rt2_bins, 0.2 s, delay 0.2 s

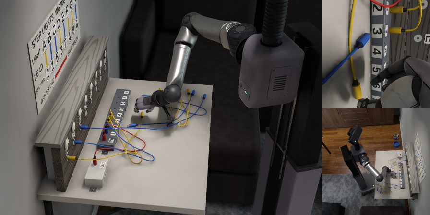R 384 -357 32, -5 -62 -79, 99 -15 5, 16, tips 13 19 105, 13 59 106, 5 36 62, -8 34 55. Base. Camera 782 1289 1213, -23 -79 -57, -96 27 2

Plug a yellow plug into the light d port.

0 128 128 123 128 128 128 206 128 128 128 128 128 128 128 128 128 128 128 128 128 128 128
